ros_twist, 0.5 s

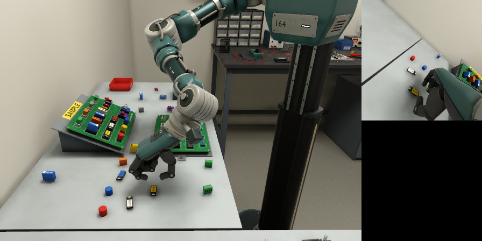R 571 -30 31, -1 0 -100, 80 -59 -1, 15, tips 17 26 106, 17 68 108, 6 44 74, -10 40 66, -21 39 60. Base. Camera 876 420 456, -59 -68 -44, -76 65 1

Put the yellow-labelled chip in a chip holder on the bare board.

twist: {linear: {x: -0.002, y: -0.007, z: -0.044}, angular: {x: 0.00, y: 0.00, z: -0.04}}
gripper: {position: 0.015}
thumb: {thumb_x: 0.000, thumb_y: 0.000, thumb_z: 0.000}
index: {index_x: 0.000, index_y: 0.000, index_z: 0.000}
middle: {middle_x: 0.000, middle_y: 0.000, middle_z: 0.000}
ring: {ring_x: 0.000, ring_y: 0.000, ring_z: 0.000}
little: {little_x: 0.000, little_y: 0.000, little_z: 0.000}
cmd_vel: {linear: {x: 0.000, y: 0.000}, angular: {z: 0.000}}
